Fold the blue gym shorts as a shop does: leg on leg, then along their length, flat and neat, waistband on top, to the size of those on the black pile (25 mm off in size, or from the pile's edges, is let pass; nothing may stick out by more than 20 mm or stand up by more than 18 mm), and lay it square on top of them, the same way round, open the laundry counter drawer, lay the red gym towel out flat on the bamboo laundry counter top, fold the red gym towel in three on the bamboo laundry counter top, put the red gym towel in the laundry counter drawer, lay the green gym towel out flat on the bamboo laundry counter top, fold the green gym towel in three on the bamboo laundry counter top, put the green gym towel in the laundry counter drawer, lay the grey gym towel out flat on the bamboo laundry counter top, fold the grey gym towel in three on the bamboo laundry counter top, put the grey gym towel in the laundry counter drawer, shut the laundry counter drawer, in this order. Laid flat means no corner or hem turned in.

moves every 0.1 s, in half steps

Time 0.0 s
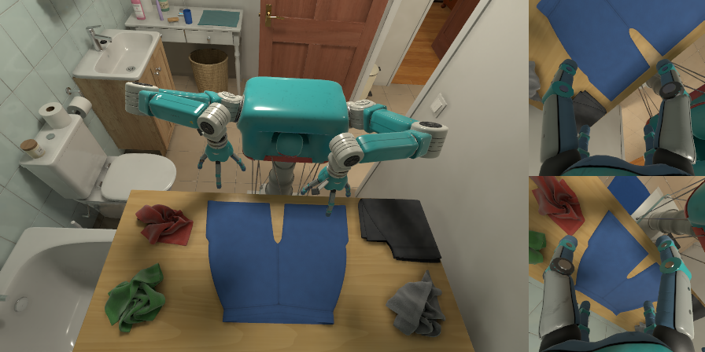C555 R471673379500600500600500498126t500427623i572500623m500572623r428500623e409633415 L556675358500600500400500504126t500573623i573500623m500427623r427500623e624633381

R500498502 L500498502
E503490
E512464
E522431
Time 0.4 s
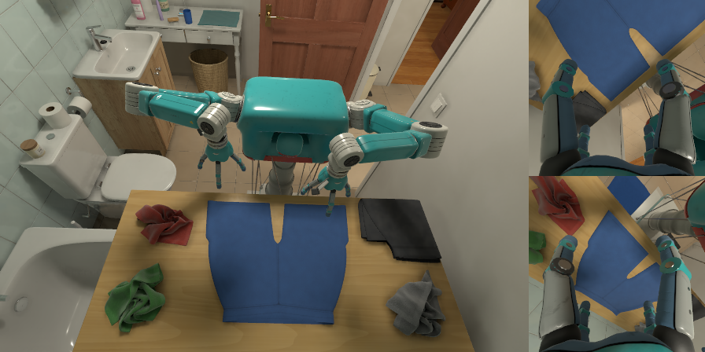C555 R472673379500600500600500498126t500427623i572500623m500572623r428500623e409633415 L556675358500600500400500504126t500573623i573500623m500427623r427500623e624633381

E531406
E534397
E530410
E520440
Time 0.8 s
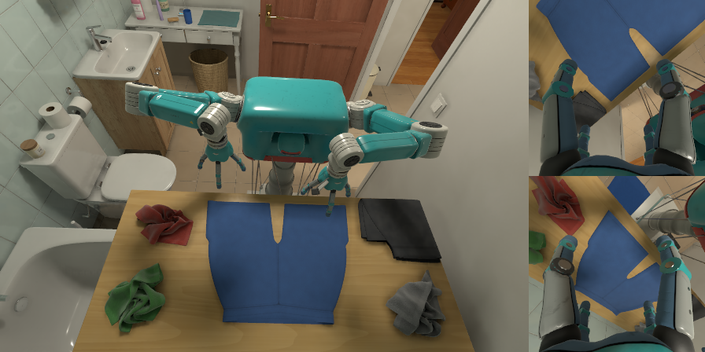C555 R472673379500600500600500498126t500427623i572500623m500572623r428500623e409633415 L556675358500600500400500504126t500573623i573500623m500427623r427500623e624633381

hold
hold
hold
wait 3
E501500
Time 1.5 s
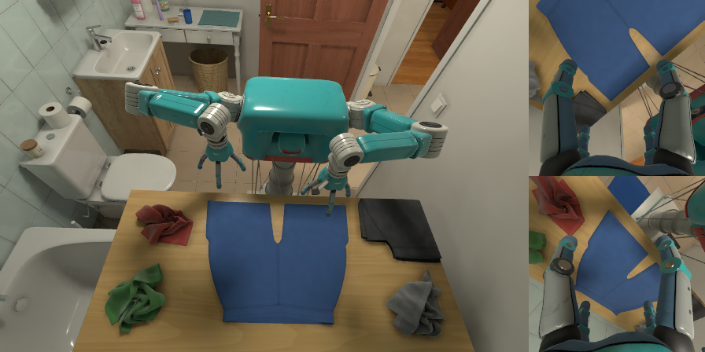C555 R472673379500600500600500498126t500427623i572500623m500572623r428500623e409633415 L556675358500600500400500504126t500573623i573500623m500427623r427500623e624633381

E515499
E542498
E576496
E607494
